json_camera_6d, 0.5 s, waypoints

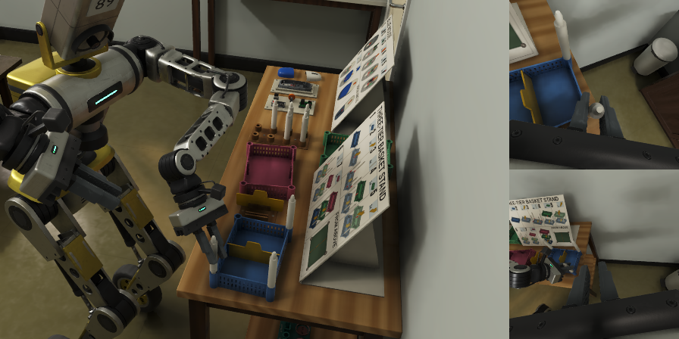R -216 40 782, 73 49 47, 10 61 -79, 15. L -80 183 1103, 38 92 11, -74 38 -56, 16. Base. Camera 920, 4 -80 -60
{"right": {"position": [-0.216, 0.040, 0.782], "rotation": [0.674, -0.624, -0.394, 0.099, 0.606, -0.789], "gripper": 0.015}, "left": {"position": [-0.080, 0.183, 1.103], "rotation": [0.553, -0.131, -0.823, -0.739, 0.379, -0.557], "gripper": 0.016}, "base": [0.000, 0.000, 0.000]}

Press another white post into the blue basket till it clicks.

{"right": {"position": [-0.216, 0.039, 0.783], "rotation": [0.675, -0.624, -0.394, 0.099, 0.606, -0.789], "gripper": 0.015}, "left": {"position": [-0.080, 0.193, 1.111], "rotation": [0.562, -0.133, -0.816, -0.729, 0.387, -0.565], "gripper": 0.000}, "base": [0.000, 0.000, 0.000]}
